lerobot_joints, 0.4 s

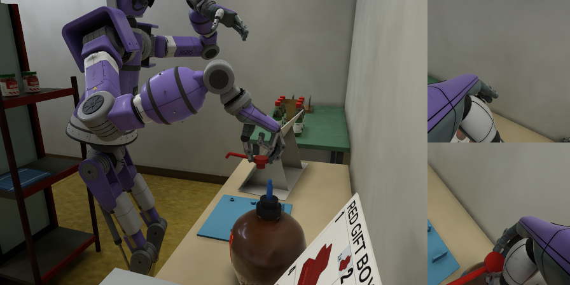R joints 36 55 -1 93 60 -76 -4, 496 -424 302, -2 1 -100, 99 14 -2, 31, tips 15 24 124, 23 72 125, 5 70 125, -10 43 56. L joints 96 42 -39 134 71 -93 118, 397 30 607, 15 -77 -63, -96 -27 11, 96, tips 15 12 123, 21 -106 124, 4 -106 125, -13 -107 122. Torso joints 509. Base. Camera 457 -1159 572, -10 95 -30, 100 10 -1
{"right_j1.pos": 36.4, "right_j2.pos": 54.7, "right_j3.pos": -1.4, "right_j4.pos": 92.5, "right_j5.pos": 59.6, "right_j6.pos": -76.4, "right_j7.pos": -4.3, "right_grip.pos": 33, "right_thumb_x.pos": 15.4, "right_thumb_y.pos": 24.5, "right_thumb_z.pos": 124.1, "right_index_x.pos": 23.4, "right_index_y.pos": 71.7, "right_index_z.pos": 125.5, "right_middle_x.pos": 5.2, "right_middle_y.pos": 70.2, "right_middle_z.pos": 124.7, "right_ring_x.pos": -9.9, "right_ring_y.pos": 42.7, "right_ring_z.pos": 55.6, "left_j1.pos": 96.3, "left_j2.pos": 41.8, "left_j3.pos": -39.4, "left_j4.pos": 133.6, "left_j5.pos": 71.2, "left_j6.pos": -93.3, "left_j7.pos": 117.5, "left_grip.pos": 100, "left_thumb_x.pos": 15.0, "left_thumb_y.pos": 12.0, "left_thumb_z.pos": 123.1, "left_index_x.pos": 21.1, "left_index_y.pos": -105.7, "left_index_z.pos": 124.2, "left_middle_x.pos": 4.0, "left_middle_y.pos": -106.2, "left_middle_z.pos": 125.3, "left_ring_x.pos": -12.6, "left_ring_y.pos": -106.9, "left_ring_z.pos": 121.5, "t1.pos": 508.8, "forward.pos": 0.0, "left.pos": 0.0, "turn_left.pos": 0.0}

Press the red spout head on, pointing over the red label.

{"right_j1.pos": 53.0, "right_j2.pos": 54.6, "right_j3.pos": -6.8, "right_j4.pos": 67.1, "right_j5.pos": 71.1, "right_j6.pos": -81.0, "right_j7.pos": -37.0, "right_grip.pos": 17, "right_thumb_x.pos": 19.3, "right_thumb_y.pos": 60.4, "right_thumb_z.pos": 110.1, "right_index_x.pos": 20.9, "right_index_y.pos": 51.5, "right_index_z.pos": 119.4, "right_middle_x.pos": 5.6, "right_middle_y.pos": 54.9, "right_middle_z.pos": 118.9, "right_ring_x.pos": -9.9, "right_ring_y.pos": 42.0, "right_ring_z.pos": 56.2, "left_j1.pos": 96.3, "left_j2.pos": 41.8, "left_j3.pos": -39.4, "left_j4.pos": 133.7, "left_j5.pos": 71.3, "left_j6.pos": -93.3, "left_j7.pos": 117.5, "left_grip.pos": 100, "left_thumb_x.pos": 15.0, "left_thumb_y.pos": 12.0, "left_thumb_z.pos": 123.1, "left_index_x.pos": 21.1, "left_index_y.pos": -105.6, "left_index_z.pos": 124.2, "left_middle_x.pos": 4.0, "left_middle_y.pos": -106.2, "left_middle_z.pos": 125.3, "left_ring_x.pos": -12.6, "left_ring_y.pos": -106.9, "left_ring_z.pos": 121.5, "t1.pos": 508.8, "forward.pos": 0.0, "left.pos": 0.0, "turn_left.pos": 0.0}
